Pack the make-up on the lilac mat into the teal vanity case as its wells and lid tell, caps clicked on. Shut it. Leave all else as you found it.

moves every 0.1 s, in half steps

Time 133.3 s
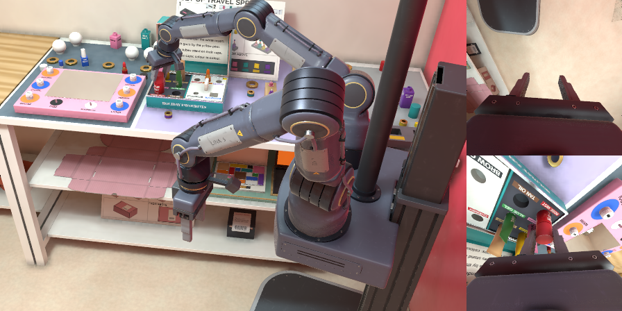C537 R444717643473591531423500436033e522636585 L489707453500600500466500406060e538599416

R503514499
R503518499498500499500
R504522498
R504526498
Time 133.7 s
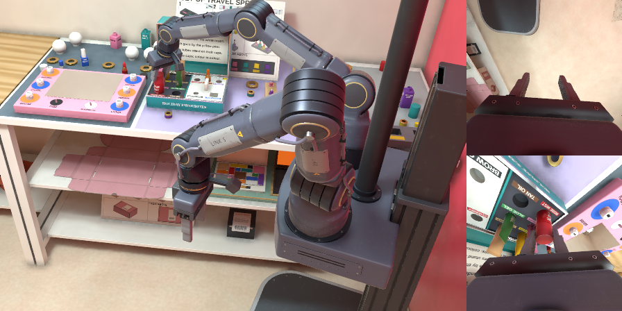C537 R444717643473591532423500436033e522636585 L489707453500600500466500406060e538599416

R504530498
R502500501500500500500
R502500501498500499500
hold
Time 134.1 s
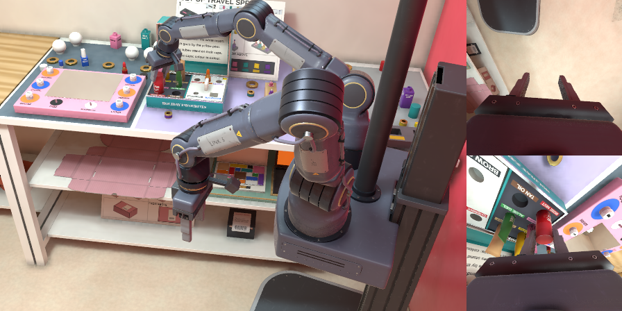C537 R444717643473591531423500436033e522636585 L489707453500600500466500406060e537600416

hold
hold
hold
R504500498500500500510
R505500496498500499508
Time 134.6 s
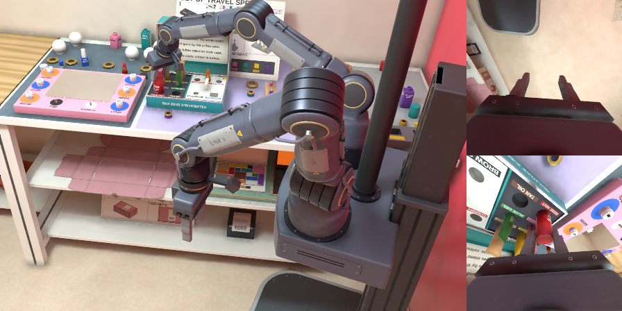C537 R444717643473591532423500436033e522636585 L489707453500600500466500406060e538599416

hold
hold
hold
R502486501
